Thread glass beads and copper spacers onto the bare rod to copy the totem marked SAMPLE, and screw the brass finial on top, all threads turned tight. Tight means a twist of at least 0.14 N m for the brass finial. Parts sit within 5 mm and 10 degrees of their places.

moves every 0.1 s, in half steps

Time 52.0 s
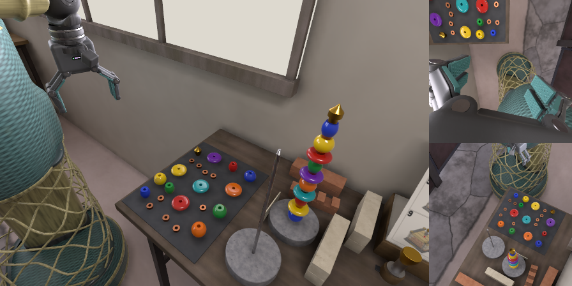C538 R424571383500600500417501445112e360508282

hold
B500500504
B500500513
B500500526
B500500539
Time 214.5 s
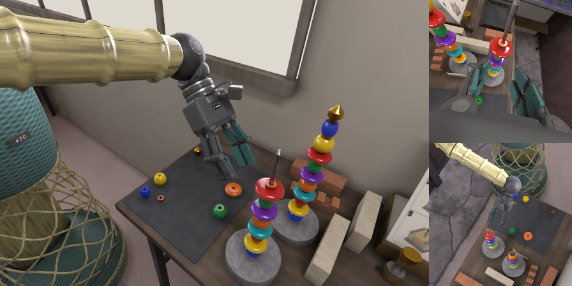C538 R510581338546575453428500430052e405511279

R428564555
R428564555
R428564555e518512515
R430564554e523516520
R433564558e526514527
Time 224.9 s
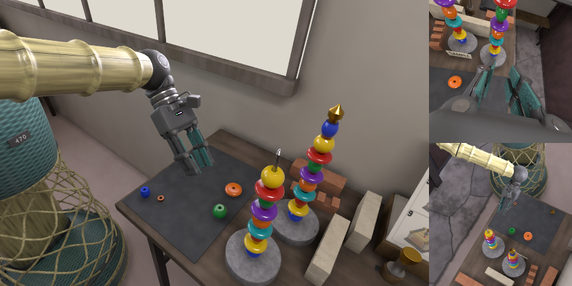C538 R491593351546575453428500430030e407513279

R426574547
R428576547
R430578544
R432580544e535530529
R436580545e540538532
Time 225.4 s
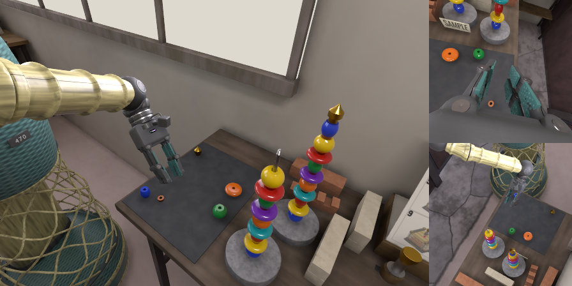C538 R472613363546575452428500430030e414519285

R442582544e543542538
R448580540
R456568534
R471550525
R485528514
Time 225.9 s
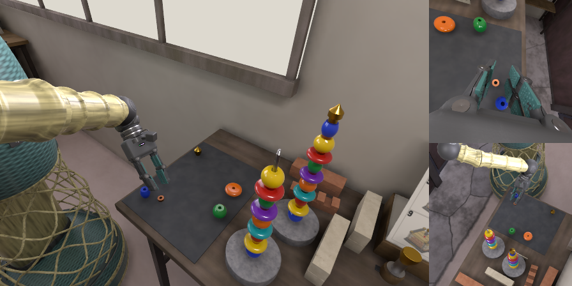C538 R461631372546575452428500431030e424528295

hold
hold
hold
hold
R505514495
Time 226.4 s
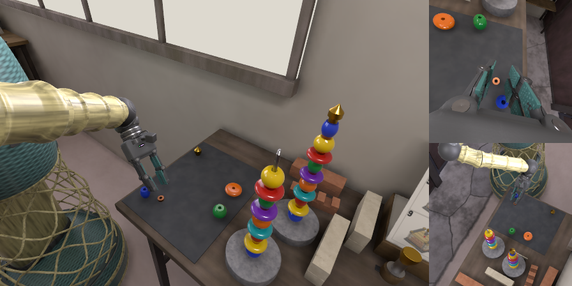C538 R461632372546575453428500431030e425529296

R510530490
R512542489e509530496
R509542494e512532497
R505536495
R505524497
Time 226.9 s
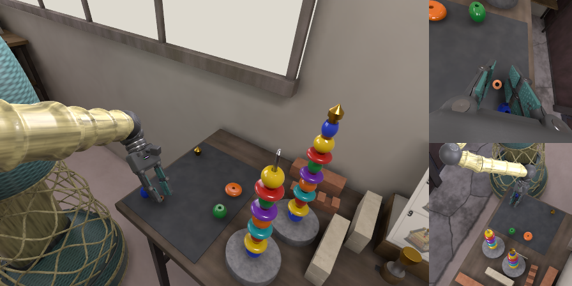C538 R463642370546575452428500431030e427535295

R502512498
R500504500
hold
R498500500500500500484
hold
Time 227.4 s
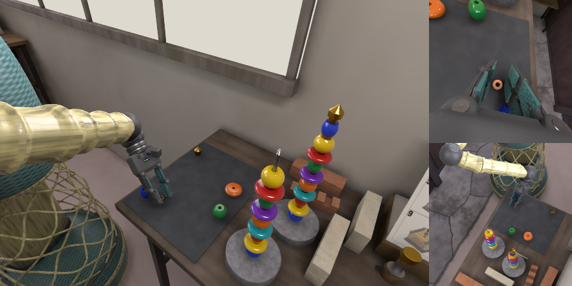C538 R463643370546575453428500431028e427536295

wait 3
R500498500500500500493
hold
R500500500500500500504
hold
hold
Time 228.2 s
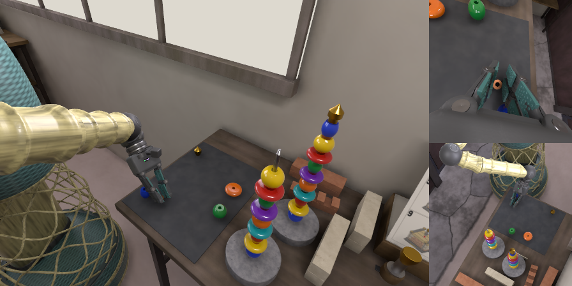C538 R463643369546575453428500431019e427536295

hold
hold
R500480500
R502456500
R505430497e476458483
R511412493e469450478
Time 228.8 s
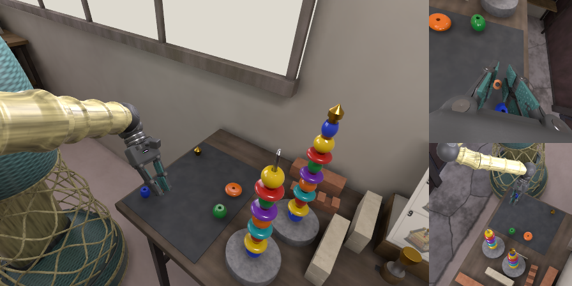C538 R464632369546575453428500431019e424531293

R518402490e462444476
R524400487e460444476
R529402481e459448474
R532402477e459452474
R538406475e459458474
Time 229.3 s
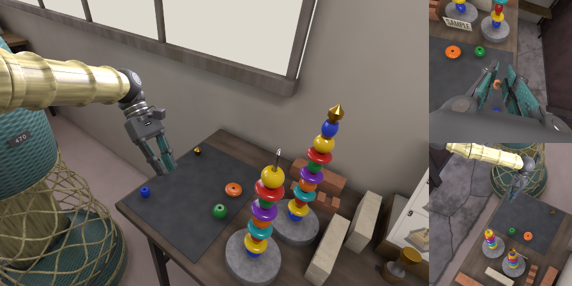C538 R470608365545576453428500430019e413517286

R543408472e462462476
R546410469e465468479
R548412467e467472481
R552416466e470476484
R555418463e474480485
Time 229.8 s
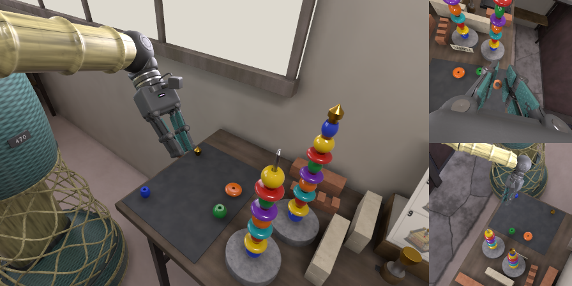C538 R484581355545576453428500431019e404508280

R559422460
R561426460
R564430457
R566432457
R570436454
